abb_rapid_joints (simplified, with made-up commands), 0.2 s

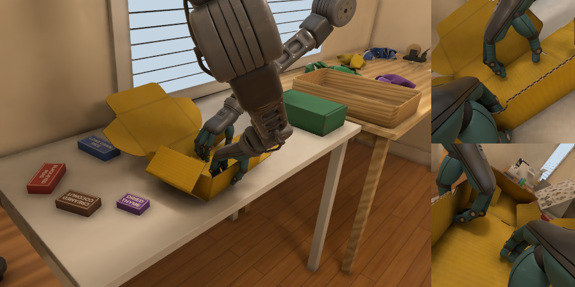R joints -9 37 -65 95 47 -17 -50, 121 -36 762, 1 14 -99, 13 98 14, 61, tips 15 9 124, 21 85 125, 4 85 125, -13 86 122. L joints -44 13 -52 86 98 51 -76, 10 36 756, 0 0 -100, -100 -5 0, 0, tips 16 -41 120, 21 -54 122, 4 -57 122, -12 -61 122. Torso joints 637. Base. Camera -450 680 1271, 56 -69 -46, -77 -64 4
T_ROB_R: MoveAbsJ [-9.4,37.4,-65.5,95.0,47.4,-17.1,-50.2], v10, fine, tool0;
T_ROB_R: g_MoveTo 60.9;
T_ROB_R: Set_thumb [14.7,9.5,124.0];
T_ROB_R: Set_index [21.3,85.4,124.9];
T_ROB_R: Set_middle [3.9,85.4,125.0];
T_ROB_R: Set_ring [-12.7,86.0,121.9];
T_ROB_L: MoveAbsJ [-43.8,13.1,-51.6,85.7,98.2,51.1,-76.1], v10, fine, tool0;
T_ROB_L: g_MoveTo 0.0;
T_ROB_L: Set_thumb [16.4,-41.2,120.4];
T_ROB_L: Set_index [20.7,-54.4,122.0];
T_ROB_L: Set_middle [4.4,-56.9,121.7];
T_ROB_L: Set_ring [-12.2,-60.7,121.7];
Set_torso [637.2];
Set_base [0.0,0.0,0.0];

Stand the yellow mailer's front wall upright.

T_ROB_R: MoveAbsJ [-4.6,38.1,-71.9,92.3,55.1,-11.9,-55.0], v150, fine, tool0;
T_ROB_R: g_MoveTo 70.6;
T_ROB_R: Set_thumb [5.6,-0.3,123.2];
T_ROB_R: Set_index [21.3,85.5,124.9];
T_ROB_R: Set_middle [4.3,86.0,125.0];
T_ROB_R: Set_ring [-12.7,86.3,121.9];
T_ROB_L: MoveAbsJ [-43.8,13.2,-51.5,86.3,98.4,51.0,-76.6], v20, fine, tool0;
T_ROB_L: Set_thumb [18.4,-62.2,110.3];
T_ROB_L: Set_index [19.5,-40.3,116.9];
T_ROB_L: Set_middle [4.6,-52.4,121.0];
T_ROB_L: Set_ring [-12.2,-55.7,121.7];
Set_torso [636.0];
Set_base [0.0,0.2,0.0];
